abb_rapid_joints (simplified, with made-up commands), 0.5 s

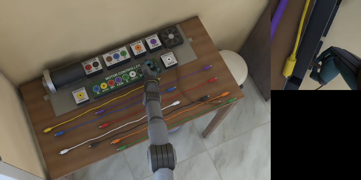R joints 19 63 -1 67 12 -24 -78, 709 -268 46, 41 -81 -43, 91 41 10, 0, tips 13 31 90, 15 49 91, 5 38 52. Torso joints 492. Base. Camera 153 65 1424, 32 -14 -94, -41 -91 -1
MoveAbsJ [18.7,63.2,-0.8,67.2,12.3,-24.2,-78.4], v10, fine, tool0;
g_MoveTo 0.1;
Set_thumb [12.8,30.7,89.5];
Set_index [15.3,48.5,91.0];
Set_middle [5.0,38.2,52.4];
Set_torso [492.4];
Set_base [0.0,0.0,0.0];

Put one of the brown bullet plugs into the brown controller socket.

MoveAbsJ [15.5,61.6,-5.1,66.9,17.5,-18.9,-82.2], v40, fine, tool0;
g_MoveTo 1.4;
Set_thumb [12.8,29.6,89.6];
Set_index [15.6,49.6,91.3];
Set_middle [5.0,38.2,52.3];
Set_base [0.1,-0.1,0.0];
